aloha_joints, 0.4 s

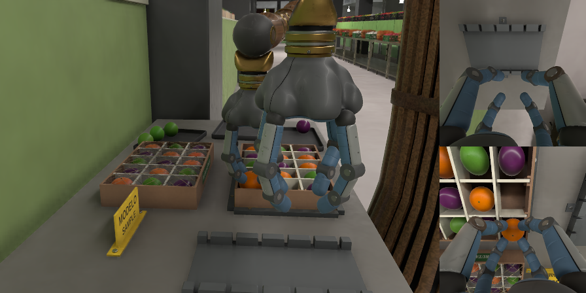R joints -26 32 -28 56 15 -85 26, 594 196 895, -1 0 -100, 92 40 -1, 36, tips 0 -28 179, 28 0 178, 0 28 178, -28 0 178. L joints 66 72 -116 82 74 -63 47, 640 503 980, 0 0 -100, -92 -40 0, 55, tips 0 37 179, 37 0 179, 0 -37 178, -37 0 179. Torso joints 638. Camera 892 965 1195, -27 -92 -28, -96 28 0
[1.146, 1.264, -2.019, 1.425, 1.295, -1.103, 0.826, 0.28, 0.000, 0.037, 0.179, 0.037, 0.000, 0.179, 0.000, -0.037, 0.178, -0.037, 0.000, 0.179, -0.448, 0.562, -0.495, 0.975, 0.258, -1.484, 0.447, 0.19, 0.000, -0.028, 0.179, 0.028, 0.000, 0.178, 0.000, 0.028, 0.178, -0.028, 0.000, 0.178, 0.638]

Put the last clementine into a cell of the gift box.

[1.146, 1.263, -2.019, 1.425, 1.295, -1.103, 0.826, 0.28, 0.000, 0.038, 0.179, 0.037, 0.000, 0.179, 0.000, -0.037, 0.178, -0.037, 0.000, 0.179, -0.452, 0.563, -0.494, 0.954, 0.258, -1.462, 0.446, 0.18, 0.000, -0.029, 0.179, 0.029, 0.000, 0.178, 0.000, 0.029, 0.178, -0.028, 0.000, 0.178, 0.638]
